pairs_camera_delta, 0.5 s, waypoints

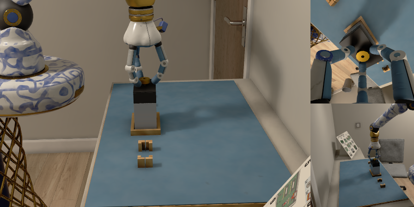R -28 -64 1025, 3 92 38, 42 33 -84, 36, tips 0 -25 146, 22 13 147, -22 14 146. Camera 471, -2 -93 -38

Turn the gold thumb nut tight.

position x=+0 y=+0 z=+0 rotation rx=-1.7 ry=-60.0 rz=-24.6 grip=+1 thumb thumb_x=+0 thumb_y=+0 thumb_z=+0 index index_x=+0 index_y=+1 index_z=+0 middle middle_x=+0 middle_y=+0 middle_z=+0
